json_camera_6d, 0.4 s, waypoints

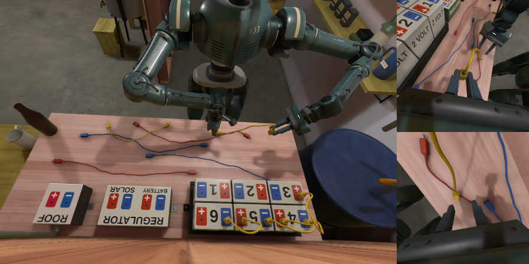R 87 -9 892, 9 51 86, -35 82 -45, 39. L 316 -7 749, -75 41 52, -15 -87 48, 17. Base. Camera 836, 6 -49 -87
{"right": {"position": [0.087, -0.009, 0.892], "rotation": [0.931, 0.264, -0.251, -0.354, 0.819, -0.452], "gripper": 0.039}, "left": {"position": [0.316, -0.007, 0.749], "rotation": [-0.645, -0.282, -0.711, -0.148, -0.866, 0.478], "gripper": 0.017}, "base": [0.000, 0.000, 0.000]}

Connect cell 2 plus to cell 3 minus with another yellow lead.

{"right": {"position": [0.106, -0.002, 0.927], "rotation": [0.843, 0.470, -0.260, -0.536, 0.774, -0.337], "gripper": 0.039}, "left": {"position": [0.316, -0.007, 0.748], "rotation": [-0.645, -0.280, -0.711, -0.151, -0.866, 0.477], "gripper": 0.000}, "base": [0.000, 0.000, 0.000]}
